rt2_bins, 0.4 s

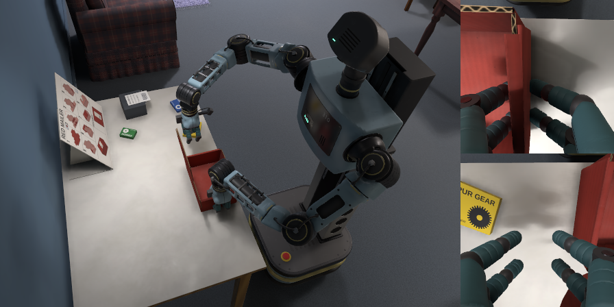R 455 -303 744, -1 0 -100, 0 100 0, 32, tips 19 -24 131, 19 24 131, -19 25 131, -19 -25 131. L 432 -5 664, 0 0 -100, -1 100 0, 2, tips 18 -3 126, 19 -21 129, -19 -22 129, -19 -4 126. Base. Camera 679 622 1839, -25 -57 -79, -94 34 5

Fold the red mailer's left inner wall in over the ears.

0 132 118 128 128 128 128 179 128 128 128 128 128 128 128 128 128 128 128 128 143 91 129 128 128 127 255 128 128 128 128 128 128 128 129 127 128 128 128 128 128 128
